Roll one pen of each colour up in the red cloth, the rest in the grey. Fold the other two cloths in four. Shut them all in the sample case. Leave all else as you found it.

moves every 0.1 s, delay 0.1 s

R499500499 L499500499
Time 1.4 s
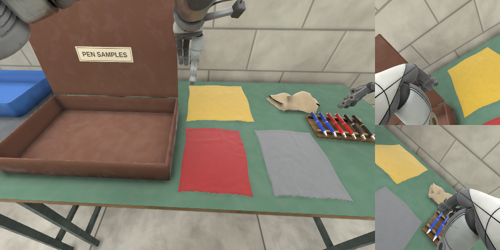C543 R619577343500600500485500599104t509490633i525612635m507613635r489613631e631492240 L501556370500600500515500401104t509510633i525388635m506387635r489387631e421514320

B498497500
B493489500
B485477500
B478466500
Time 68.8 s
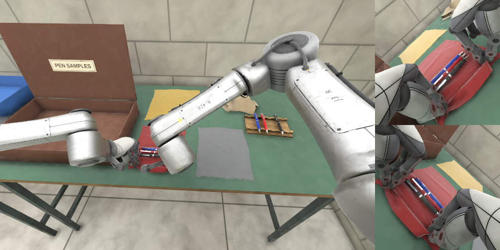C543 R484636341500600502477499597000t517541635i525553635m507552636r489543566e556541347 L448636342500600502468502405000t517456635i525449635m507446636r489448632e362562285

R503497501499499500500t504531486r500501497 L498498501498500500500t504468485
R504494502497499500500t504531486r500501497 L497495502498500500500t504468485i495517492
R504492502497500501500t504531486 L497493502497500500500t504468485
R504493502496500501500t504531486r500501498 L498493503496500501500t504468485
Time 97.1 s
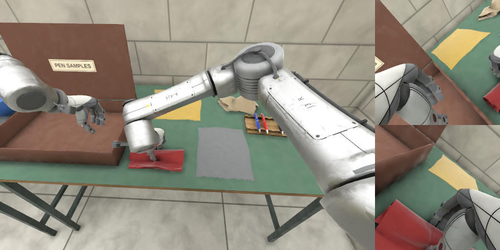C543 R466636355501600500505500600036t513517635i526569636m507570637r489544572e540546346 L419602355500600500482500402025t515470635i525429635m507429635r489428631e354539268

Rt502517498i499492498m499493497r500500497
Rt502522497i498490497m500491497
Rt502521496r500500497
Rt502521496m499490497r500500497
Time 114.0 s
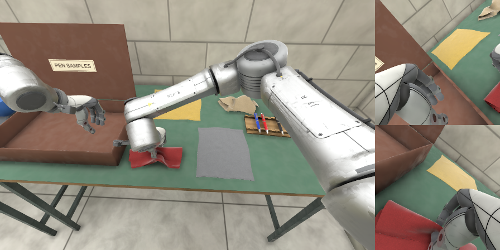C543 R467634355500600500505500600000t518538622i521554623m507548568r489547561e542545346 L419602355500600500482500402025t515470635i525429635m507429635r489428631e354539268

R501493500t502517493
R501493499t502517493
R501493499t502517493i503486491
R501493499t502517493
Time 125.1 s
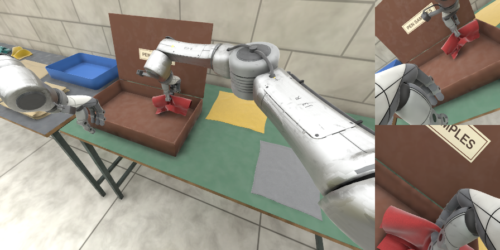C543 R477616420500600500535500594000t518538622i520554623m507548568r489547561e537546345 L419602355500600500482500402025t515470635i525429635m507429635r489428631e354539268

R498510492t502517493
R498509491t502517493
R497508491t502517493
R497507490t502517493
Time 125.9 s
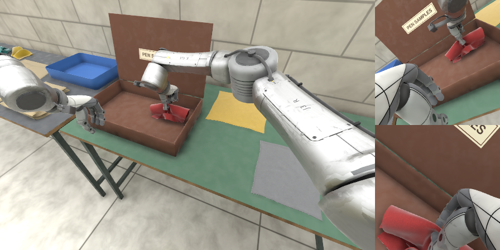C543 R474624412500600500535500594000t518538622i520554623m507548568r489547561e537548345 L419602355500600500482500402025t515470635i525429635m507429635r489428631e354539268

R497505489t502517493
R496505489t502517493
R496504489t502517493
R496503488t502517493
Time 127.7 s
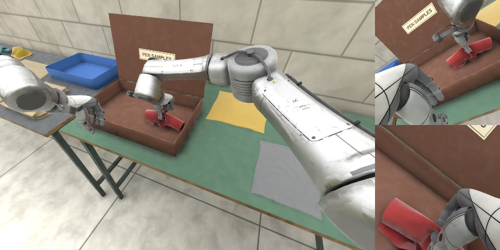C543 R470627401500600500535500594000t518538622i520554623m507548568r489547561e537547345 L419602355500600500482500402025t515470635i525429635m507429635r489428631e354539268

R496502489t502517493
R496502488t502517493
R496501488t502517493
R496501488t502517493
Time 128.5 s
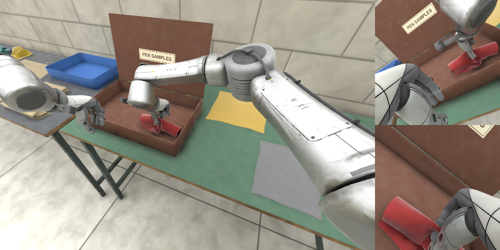C543 R466628392500600500535500594000t518538622i520554623m507548568r489547561e535546345 L419602355500600500482500402025t515470635i525429635m507429635r489428631e354539268

R496500488t502517493
R496500489t502517493
R497500490t502517493
R498500492t502517493
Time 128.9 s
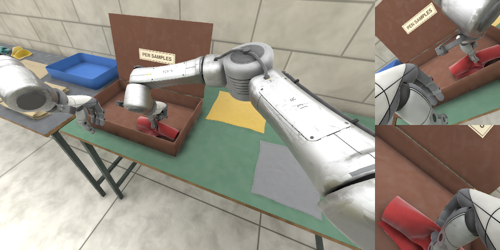C543 R464629387500600500535500594000t518538622i520554623m507548568r489547561e534546344 L419602355500600500482500402025t515470635i525429635m507429635r489428631e354539268

R499500494t502517493
R500500496t502517493
Rt502517493
Rt502517493
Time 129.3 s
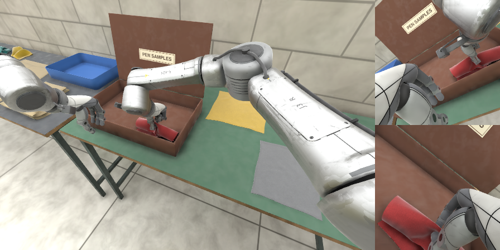C543 R463629385500600500535500594000t518538622i520554623m507548568r489547561e534546344 L419602355500600500482500402025t515470635i525429635m507429635r489428631e354539268

Rt502517493
Rt502517493
R500500499499500501500t502517493
R500501497497500502500t502517493
R500502496495500502500t502517493
R500503496493500503500t502517493
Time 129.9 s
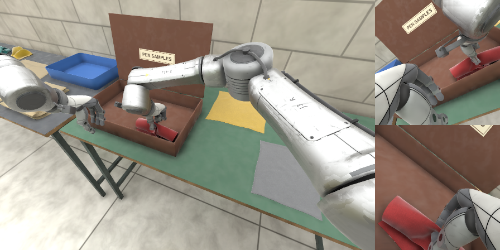C543 R463629385499600498535502594000t518538622i520554623m507548568r489547561e534546344 L419602355500600500482500402025t515470635i525429635m507429635r489428631e355539268

R499503495493500503500t502517493
R499504495493500503500t502517493
R499504495492500503500t502517493
R500505495492500504500t502517493
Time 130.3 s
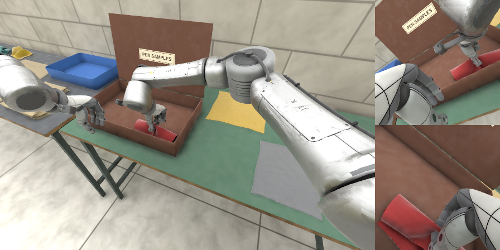C543 R462630383496599488534513593000t518538622i520554623m507548568r489547561e536548345 L419602355500600500482500402025t515470635i525429635m507429635r489428631e354539268

R500505496493500503500t502517493
R500504496494500503500t502517493
R499503496496500502500t502517493
R500502497497500502500t502517493
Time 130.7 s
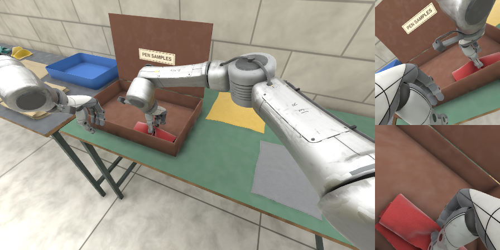C543 R462632381492597477534524591000t518538622i520554623m507548568r489547561e538551345 L419602355500600500482500402025t515470635i525429635m507429635r489428631e354539268

R500501498498500501500t502517493
R501501499t502517493
Rt502517493
Rt502517493
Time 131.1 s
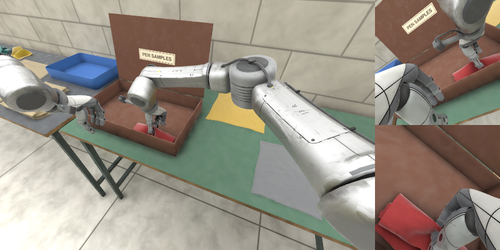C543 R461632380490596474533528590000t518538622i520554623m507548568r489547561e538553345 L419602355500600500482500402025t515470635i525429635m507429635r489428631e354539268

Rt502517493
Rt501514494i502490493m500500501r500499501
R501499500t500505498i500501498m500499505r500498505
Rt499497499i498511500m500499510r500498508
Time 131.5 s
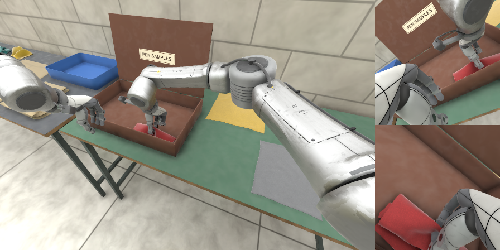C543 R461632380490596474533527590000t518539622i521554623m507548568r489546561e538553345 L419602355500600500482500402025t515470635i525429635m507429635r489428631e354539268

R502499501t499495500i497513501m500500508r500500507
R502498501t499493501i498513502m500500503r500499506
Rt499496501i499506501m500500502
R501498500t500499500i500501500m500500502
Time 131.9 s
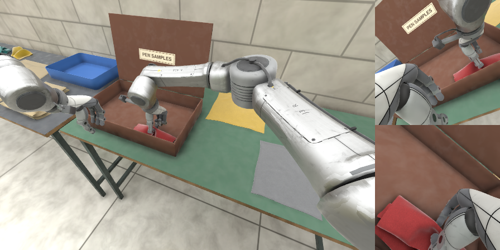C543 R462632381490596474533527590008t517534622i518569624m507547577r489544570e538552345 L419602355500600500482500402025t515470635i525429635m507429635r489428631e354539268

R501497500
Rm500500502
hold
R501500499
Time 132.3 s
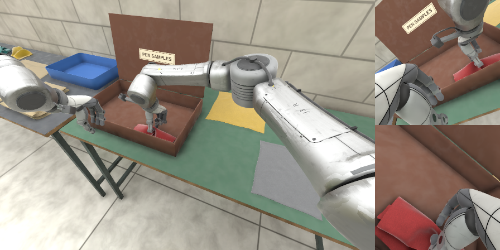C543 R462631381490596474533527590008t517534622i518569624m507547580r489544571e538552345 L419602355500600500482500402025t515470635i525429635m507429635r489428631e354539268

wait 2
R502497500
R502492502
R502487503501500500500
R503483503502500499500
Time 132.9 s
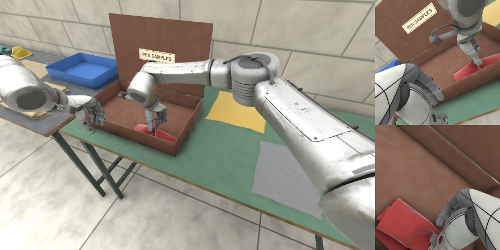C543 R462628382490596474533527590008t517534622i518569624m507547580r489544571e539551345 L419602355500600500482500402025t515470635i525429635m507429635r489428631e354539268

R503481503503500498500
R503481503504500498500
R502481503505500498500
R502481502505500498500
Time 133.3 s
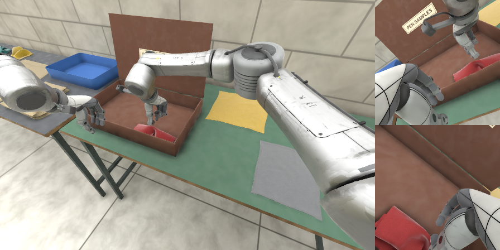C543 R463620384492598479534522591008t517534622i518569624m507547580r489544571e539545345 L419602355500600500482500402025t515470635i525429635m507429635r489428631e354539268

R502483501504500498500
R502484502504500499500
R502488502503500499500
R502491501502500499500
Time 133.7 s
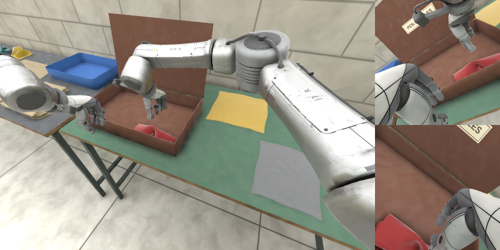C543 R463613385494599485534516593008t517534622i518569624m507547580r489544571e539540345 L419602355500600500482500402025t515470635i525429635m507429635r489428631e354539268

R501496500
R501499499501500500500
hold
R501500499
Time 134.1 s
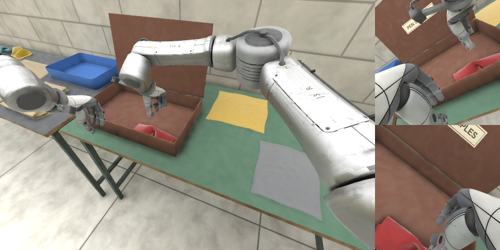C543 R463612386495599487534514593008t517534622i518569624m507547580r489544571e539538345 L419602355500600500482500402025t515470635i525429635m507429635r489428631e354539268

hold
B499499495
B497497484
B494495470
B492493456
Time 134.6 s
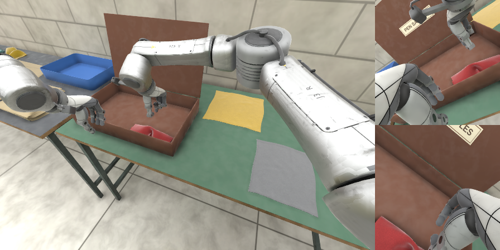C543 R464612386495599487534514593008t517534622i518569624m507547580r489544571e538538345 L419602355501600500482500402025t515470635i525429635m507429635r489428631e354539267

B489491444
B487489435
B486488429
B486488426
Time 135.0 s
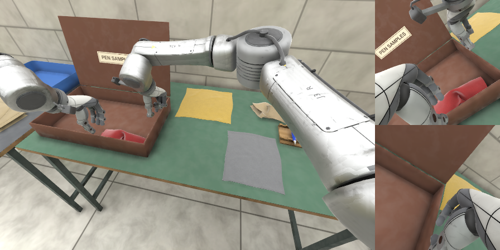C543 R464612386495599487534514593008t517534622i518569624m507547580r489544571e535538346 L419602355500600500482500402025t515470635i525429635m507429635r489428631e353539265

B485488425
B486488428
B487489434
B489491443
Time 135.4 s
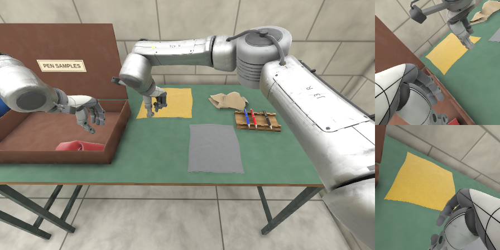C543 R463612386495599487534514593008t517534622i518569624m507547580r489544571e535538346 L419601355500600500482500402025t515470635i525429635m507429635r489428631e352539265

B491493454
B494495467
B497497482
hold
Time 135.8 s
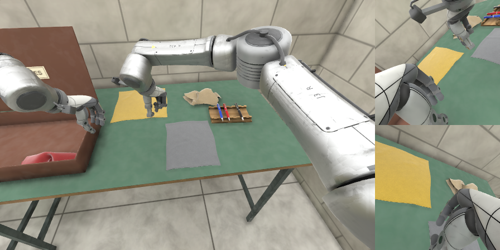C543 R463612386495599487534514593008t517534622i518569624m507547580r489544571e538538345 L419601355500600500482500402025t515470635i525429635m507429635r489428631e354539268

hold
hold
hold
hold
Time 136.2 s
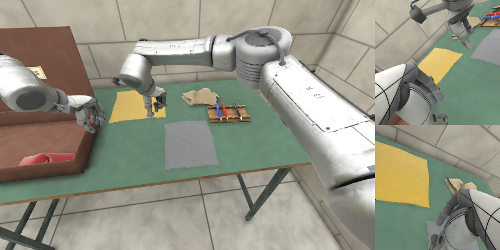C543 R463612386495599487534514593008t517534622i518569624m507547580r489544571e539538345 L419602355500600500482500402025t515470635i525429635m507429635r489428631e355539268

Rt500499501i500501502m500500501
Rt498492507i499511508m499501512
Rt495477512i500525512m498511534
Rt493464510i505533509m498540549
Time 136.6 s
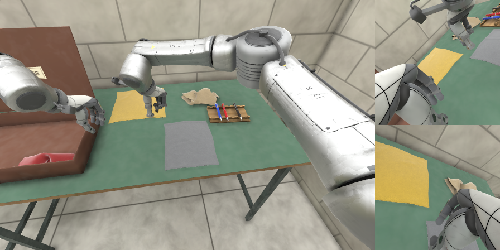C543 R463612386495599487534514593016t516529627i518576630m506547588r489544571e539538345 L419602355500600500482500402025t515470635i525429635m507429635r489428631e355539268

Rt494467504i504529503m498561540
Ri506515500m502553519
Ri504508499m502525503
Rt499496499m502510500
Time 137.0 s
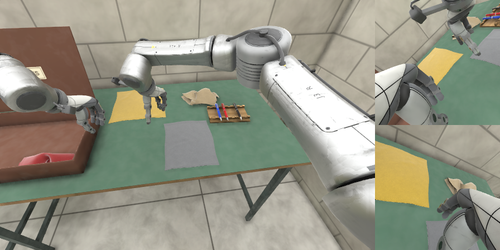C543 R463612386495599487534514593100t509493634i523610636m506608635r489544571e539538345 L419602355500600500482500402025t515470635i525429635m507429635r489428631e354539268

hold
R506500501500502500500t501504500i501498500m500496500
R516500504501505499500t501508501i500494501m500490500
R528501507501508499500t502510500i500491500m500488500
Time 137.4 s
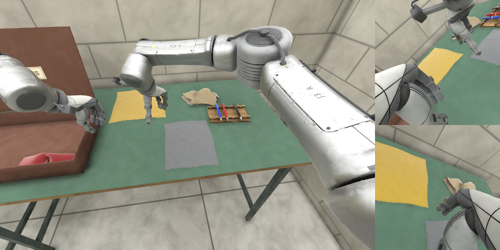C543 R465612386495599487536514592100t509493634i526610635m507609635r489544571e539538345 L419602355500600500482500402025t515470635i525429635m507429635r489428631e355539268

R537501509501512499500t502510500i500490500m500490500
R542501511501514498500t502510500i500490500m500490500
R543501512502514498500t502510500i500490500m500490500
R542500512502513498500t502511500i500490500m500489500
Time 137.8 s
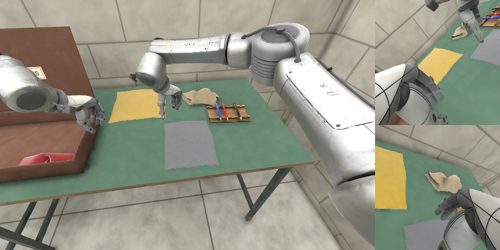C543 R480612391495599490552511585073t511506634i525597636m507595635r489544571e547537346 L419602355500600500482500402025t515470635i525429635m507429635r489428631e354539268

R543500511501513498500t502511500i500490500m500489500
R543500512501514498500t502511500i500489500m500489500
R543501512502514497500t502510500i500489500m500489500
R542501512502514497500t501509500i500489500m500489500
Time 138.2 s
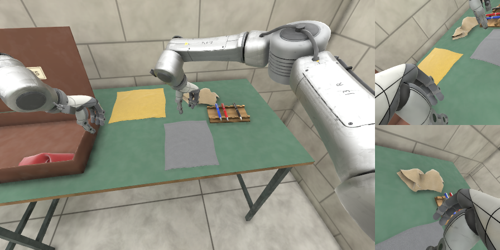C543 R498612397496600493568508573046t514520634i525583636m506581635r489544571e557536346 L419601355500600500482500402025t515470635i525429635m507429635r489428631e354539268

R542501511501514498500t501509501m500495500
R543501511501514498500t501503501i500494500m500495500
R543501512502513498500t500503500i500495500
R542500512502513498500t500502499i500498499m500498499
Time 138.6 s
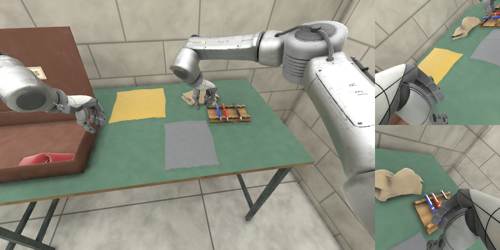C543 R515612403498600496582504558028t515528635i525573636m506572636r489544571e565536346 L419601355500600500482500402025t515470635i525429635m507429635r489428631e354539268

R542500512502514497500t501507498i500496499m500497499r500500499
R542501512501514497500t500501500i500499500m501500500r500499500
R542501512501514498500m500500501r500499500
R542502511502514498500r500500501
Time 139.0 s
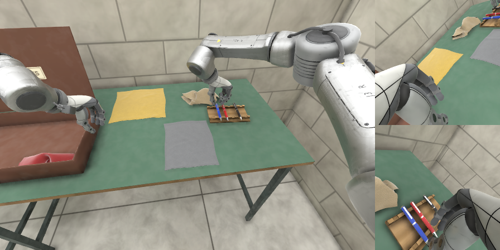C543 R533612410500600498592500540022t515532634i525570635m507570635r489543571e571537346 L419602355500600500482500402025t515470635i525429635m507429635r489428631e354539268

R542504512502514498500
R539510512502513498500
R536518512501512498500
R530524510501510499500
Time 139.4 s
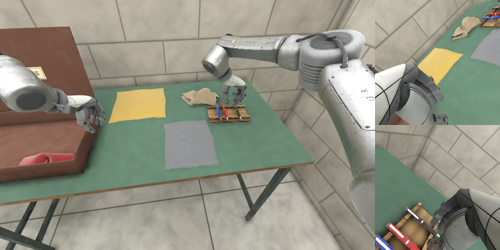C543 R550615416503600500598497521024t515530634i525570635m506570636r489543572e575539345 L419601355500600500482500402025t515470635i525429635m507429635r489428631e354539268

R522526508501508500500
R516523506501506500500
R512517504500504499500
R507510502500502499500
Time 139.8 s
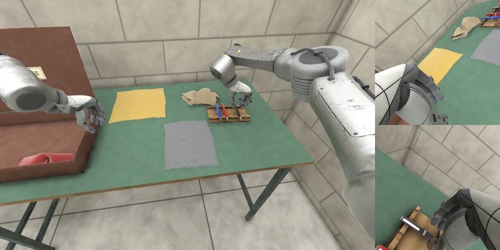C543 R559625419503600500599497510024t515530634i525570635m506570636r489543572e574548346 L419601355500600500482500402025t515470635i525429635m507429635r489428631e354539268

R502505500
hold
R500500499
hold
R500503499
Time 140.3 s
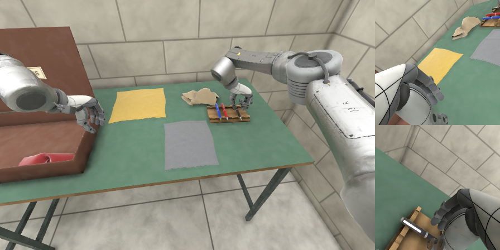C543 R560627420504600500600496509024t515530634i525570635m506570636r489543572e573550346 L419601355500600500482500402025t515470635i525429635m507429635r489428631e354539268

R500508499
R500512499
R500511499
R500509499
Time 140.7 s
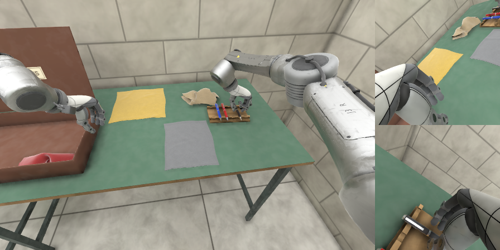C543 R560630420504600500600496509024t515530634i525570635m506570636r489543572e572552346 L419601355500600500482500402025t515470635i525429635m507429635r489428631e354539268

R500506499
R501504499
hold
hold
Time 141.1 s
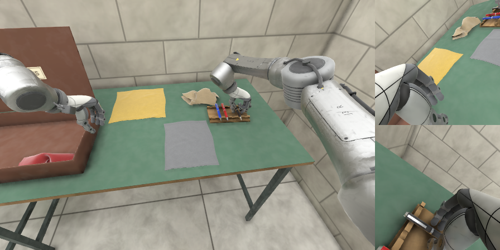C543 R560632420504600500600496509024t515530634i525570635m506570636r489543572e572553346 L419601355500600500482500402025t515470635i525429635m507429635r489428631e354539268

R500500499
hold
Rt501504500i500496500m500496500
Rt501505500i500495500m500494500
Rt501505500i500495500m500494500
Rt501504500i500495500m500494499
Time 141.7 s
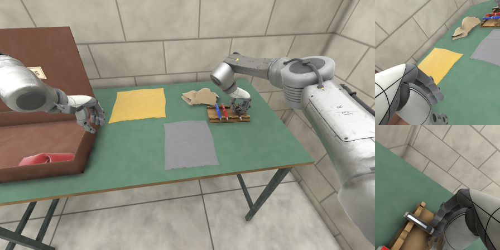C543 R560632420504600500600496509016t516534634i525566636m506566636r489543572e572553346 L419601355500600500482500402025t515470635i525429635m507429635r489428631e354539268

Rt501504500i500495500m500494499
Rt501504500i500494500m500494500
Rt500499500i500494500m501500500
Rt500504499i500498499m500498499r500500499
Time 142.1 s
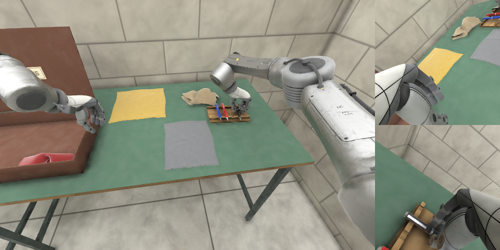C543 R560632420504600500600496509009t516536635i526562636m507561636r489543572e572553346 L419601355500600500482500402025t515470635i525429635m507429635r489428631e354539268

Rt501509497i499497498m500496497r500500497
Rt502514496i499496497m499494497
Rt501513496r500500497
Rt501512496i499494498r500500497
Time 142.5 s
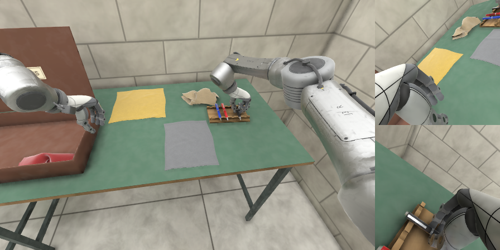C543 R560632420504600500600496509008t516537634i526561635m507561635r489543569e572553346 L419602355500600500482500402025t515470635i525429635m507429635r489428631e354539268

Rt501512496r500500497
Rt501511496r500500497
Rt501511497r500501497
R500498499
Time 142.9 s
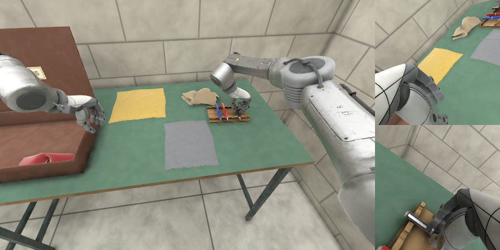C543 R560632420504600500600496509007t516538634i526561635m506561635r489543565e572553346 L419601355500600500482500402025t515470635i525429635m507429635r489428631e354539268

R500496499t501512497r500501497
R501493499
R501490499
R500488499t501512496r500501498
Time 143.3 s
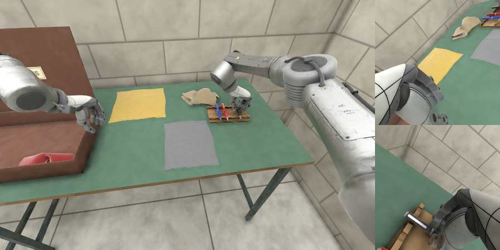C543 R560630420504600500600496509007t516538634i526561635m506561635r489545562e572552346 L419601355500600500482500402025t515470635i525429635m507429635r489428631e354539268

R500487498
R500489499
R501494499
R501499499
